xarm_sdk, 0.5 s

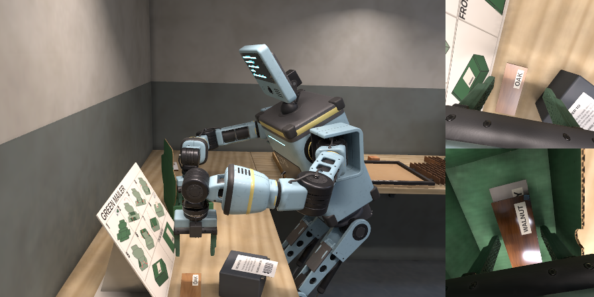R 514 -46 28, 0 -3 -100, -100 -7 0, 70. L 576 434 100, -2 -15 -99, -99 16 0, 85. Base. Camera 734 1325 631, -24 -94 -25, -97 24 3
right.set_servo_cartesian([514.0, -46.0, 27.5, 180.0, -2.0, -86.1])
right.set_gripper_position(541)
left.set_servo_cartesian([576.3, 434.3, 100.1, -179.9, -9.0, -99.2])
left.set_gripper_position(656)
base.move(0.0, 0.0, 0.0)

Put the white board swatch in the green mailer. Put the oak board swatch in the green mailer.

right.set_servo_cartesian([511.8, -63.5, 89.7, 179.9, -2.0, -86.0])
left.set_servo_cartesian([596.2, 492.8, 97.1, -179.8, -8.1, -102.1])
base.move(0.1, 0.0, 0.0)
